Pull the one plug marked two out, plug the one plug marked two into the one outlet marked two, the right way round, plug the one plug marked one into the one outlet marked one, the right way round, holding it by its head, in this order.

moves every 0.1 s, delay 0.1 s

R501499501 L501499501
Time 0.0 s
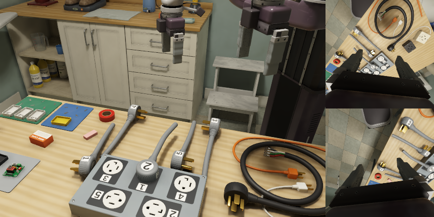C533 R505584464500600500531500405094e531467488 L550561394501600501531500405094e575442416

L501500501
L501502501
Re502501502 L501504501e500505500
Re503502503 L501506502e501508501
R501498501e504503504 L501509502e501511501
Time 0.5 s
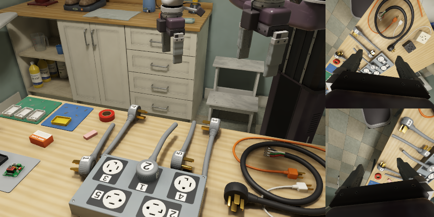C533 R505584463500600500531500405094e531467488 L550562394501600501531500405094e575443415

Re504503504 L501511501e500513500
Re504505505 L501513501e500515500
Re505505505 L500515501e500517500
Re505506506 L500517501e500518500
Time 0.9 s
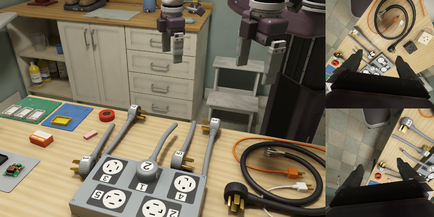C533 R505584463500600500531500405094e533468490 L550567394501600501531500405094e575448415

Re506507506 L501518501e499519500
Re506507506 L501519501e499519499
Re506507506 L501520502e498520498
Re506507506 L501520502e498520498
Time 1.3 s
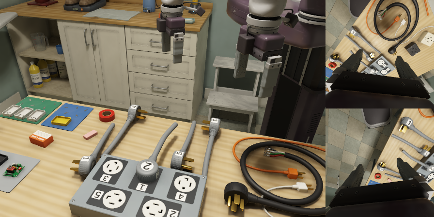C533 R505584463500600500531500405094e536471493 L550576394501600501531500405094e575457415

Re505507506 L501518501e499519499
Re505507506 L500517501e499518499
R501500502e505508505 L500515501e499516500
Re505508505 L501514501e500515500
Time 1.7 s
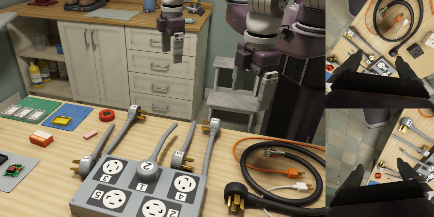C533 R505584463500600500531500405094e539474495 L550584394501600501531500405094e574465415

Re505508505 L501514501e501515500
Re505508505 L501515501e500516500
Re505508505 L500515501e500516500
Re505508505 L500514501e500515500
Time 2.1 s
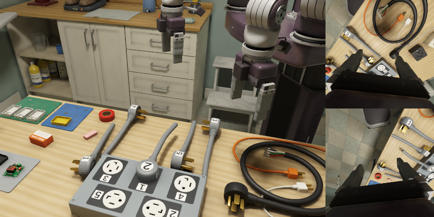C533 R505584463500600500531500405094e541478497 L550591394501600501531500405094e575471415

Re505508505 L501513501e501515501
Re505509504 L501513501e501514501
Re505509504 L501511501e502514502
Re504509504 L501509501e503512503
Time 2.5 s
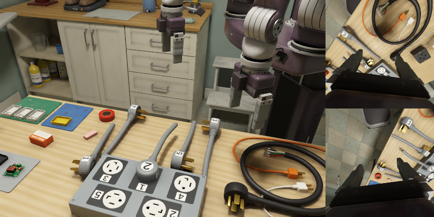C533 R505584463500600500531500405094e543481500 L550598394501600501531500405094e575478415

R501500501e503507503 L501507501e502509502
Re501505502 L501504501e500505500
hold
Re500501500 Le499501500
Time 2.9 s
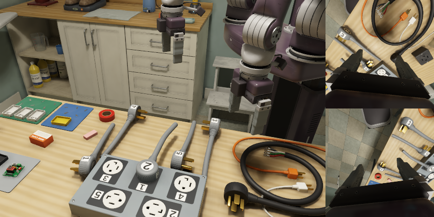C533 R505584463500600500531500405094e545484501 L550601394501600501531500405094e576482416

hold
hold
hold
L495500500499497501482
L488501499499494501500
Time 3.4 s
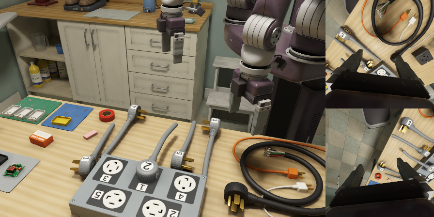C533 R505584463500600500531500405094e545484501 L550601394501600500532500405094e576482416

L479502497499490501500
L471503495498487502500
L466504494498484502500
L464504493498482503500
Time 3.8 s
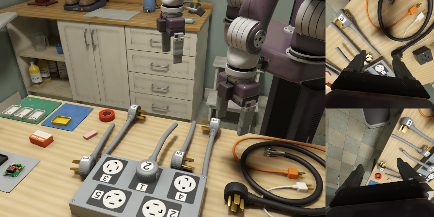C533 R505584463500600500531500405094e545484501 L539602392499600498547499412076e571484415

L464503493497482503500
L464503493497482503500
L463503493497482503500
L462504493497482503500
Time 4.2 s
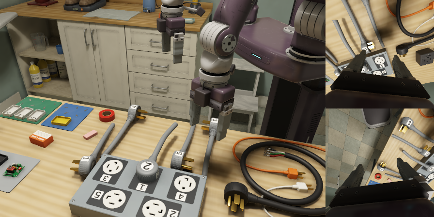C533 R505584463500600500531500405094e545484501 L524604389497600494569497428076e562490414

L463504493498482503500
L463503493498482503500
L463503492497482503500
L463504492497482503500
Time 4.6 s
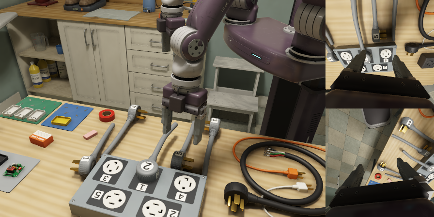C533 R505584463500600500531500405094e545484501 L507606385497599489586497449076e553497413

L464504493497483503500
L466505493497484503500
L472510493497486503500
L479515494498490503500
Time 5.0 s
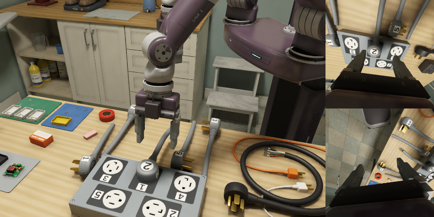C533 R505584463500600500531500405094e545484501 L492609381497599485596498473076e544507413

L488518495499494502500
L496517496
L499511498
L500504499
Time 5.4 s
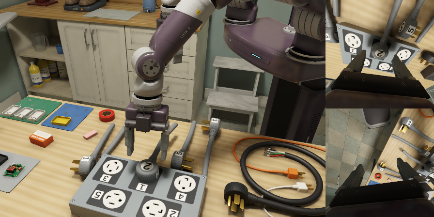C533 R505584463500600500531500405094e545484501 L487617379497599483598499480076e540516411

hold
hold
L501499501
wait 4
L501499502
L501498502
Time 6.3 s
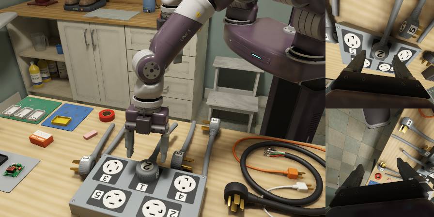C533 R505584463501600500531500405094e545484501 L487617379497599483598500480076e539517411

hold
hold
hold
L501502500
L501506499
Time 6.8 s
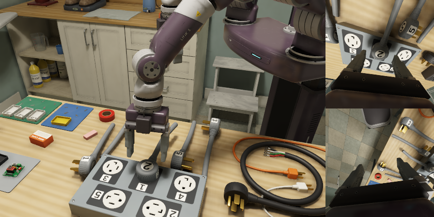C533 R505584463501600500531500405094e545484501 L487617379497599483598500480076e539517411

L501512498
L501517497
L501519496
L501518496500500500500
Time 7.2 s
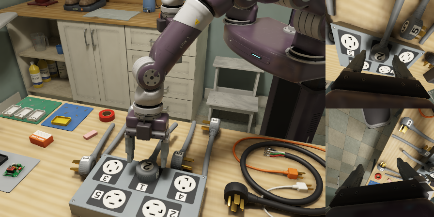C533 R505584463501600500531500405094e545484501 L487623378497599483598500480076e538521410

L501513497
L501508499
L501503500
hold
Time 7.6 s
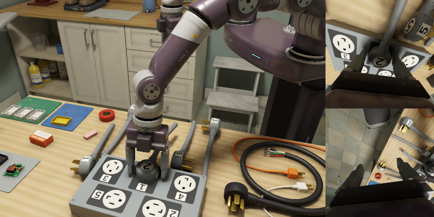C533 R505584463501600500531500405094e545484501 L487629377497599484598499480076e537526409

hold
L501499501500500500460
L501499501500500500460
L501499501500500500460
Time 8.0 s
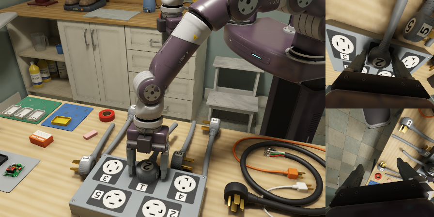C533 R505584463501600500531500405094e545484501 L488629377497599483598500480059e537527409

L501499501500500500490
L501499501500500500490
L501499500500500500490
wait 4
L500493501499500499500
L499488501
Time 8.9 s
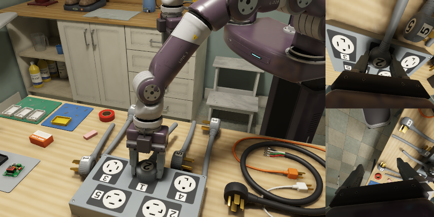C533 R505584464501600500531500405094e545484501 L487629377497599483598500480057e537527409

L500486500499500502500
L502485500499500504500
L499485500499500501500
L497485501499500497500
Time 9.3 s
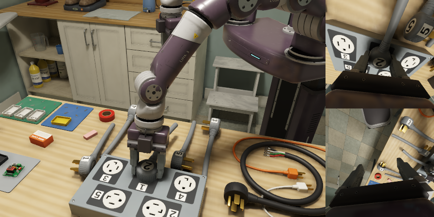C533 R504584463501600501531500405094e545484501 L487629377495598483598501480057e538525409

L499485500499500500500
L501484500499500504500
L499484500498500502500
L497484501498500497500
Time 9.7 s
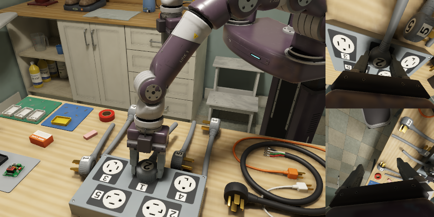C533 R505584463501600501531500405094e546484501 L487629377496599484598501480057e538525409

L499484500499500500500
L501484500499500505500
R502499503 L500484500498500502500
L497484501498500497500
